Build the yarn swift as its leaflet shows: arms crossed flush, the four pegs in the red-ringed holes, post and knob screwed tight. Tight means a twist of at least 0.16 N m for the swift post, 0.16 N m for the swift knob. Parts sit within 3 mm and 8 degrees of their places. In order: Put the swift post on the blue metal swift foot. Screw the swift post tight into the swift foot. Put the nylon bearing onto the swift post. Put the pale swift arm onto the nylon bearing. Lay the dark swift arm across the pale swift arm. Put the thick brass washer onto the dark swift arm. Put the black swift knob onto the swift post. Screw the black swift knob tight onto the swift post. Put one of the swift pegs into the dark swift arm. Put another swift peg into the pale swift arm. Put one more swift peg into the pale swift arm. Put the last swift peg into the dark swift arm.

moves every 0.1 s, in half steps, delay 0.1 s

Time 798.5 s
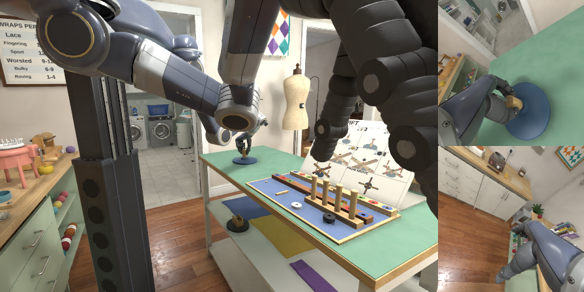C513 R518513276502600500514500401096t515488623i521606624m504606625r487607622l472604602e505506364 L533581552500600500550500413021t516472624i523436625m506435625r490460562l479460556e490543474

L497498501500602500500t500482495i499507498m500508497r500500497l500500498
L497498501501602498500l500500498
L497498501501600498500i499506498r500499497l500500498
L497498501501598498500t499483495m500507497l500499498
L497498501499596497500
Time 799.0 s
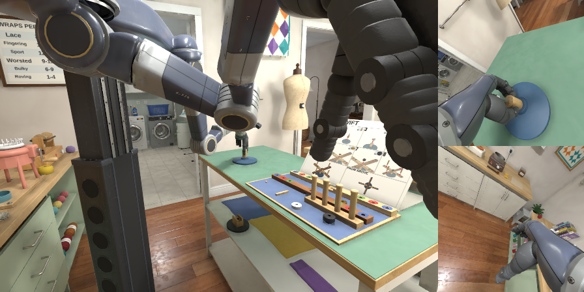C513 R518513276502600500514500401096t515488623i521606624m504606625r487607622l472604602e505506364 L533581552499600500459500409020t516471624i523436625m506435625r490459558l479460553e476548468

L497498501498596499500t499485495r500499498l500499498
L497496501500598500500
L497496501499600497500
L499496502499602497500t499484495r499499499e497464581
L499496502498602499500t499483494m499508497
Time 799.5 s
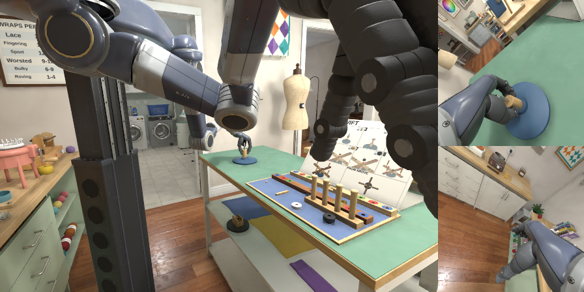C513 R518512276502600500514500401096t515488623i521606624m504606625r487607622l472604602e506506364 L533581552499600501402499478021t515472624i523436625m507436625r490458556l478459551e475544481

L497496501498602499500t499481494
L499496502498602499500r500499500
L499494502498578499500t499481494i499507498m500509497
L498494499498538499500
hold
